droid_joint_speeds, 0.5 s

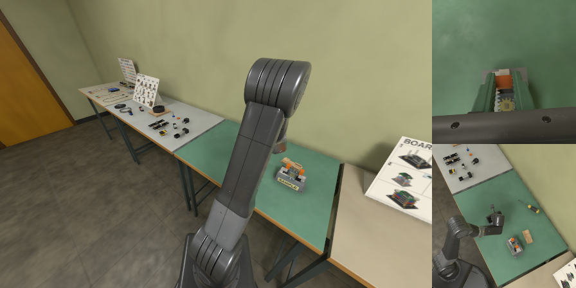R joints 37 33 101 -131 -56 -120, 537 -129 107, 39 49 -78, 78 -62 1, 20. Torso joints 444. Base. Camera -82 0 618, 79 1 -61, 1 -100 0

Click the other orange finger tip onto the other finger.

[0.00, -0.02, -0.01, -0.01, -0.02, 0.02, 0.71, 0.000, 0.000, 0.000, 0.000]
